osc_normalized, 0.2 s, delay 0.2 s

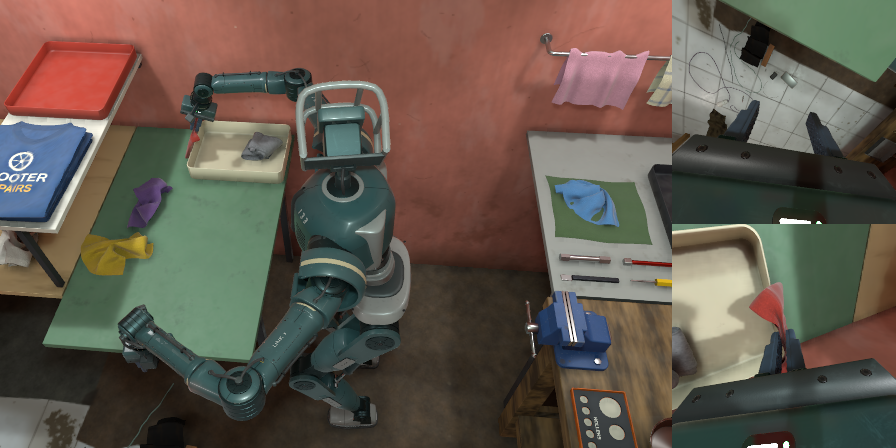R 578 -510 930, 36 -8 -93, 93 5 35, 8. L 458 361 943, 0 0 -100, -98 -18 0, 66. Base. Camera -42 918 2274, 6 -61 -79, -100 -8 -1

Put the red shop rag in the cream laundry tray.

[-0.065, -0.001, -0.069, 0.000, -0.017, -0.002, 0.87, 0.000, 0.000, 0.000, 0.000, 0.000, 0.000, -0.20, 0.000, 0.000, 0.000]
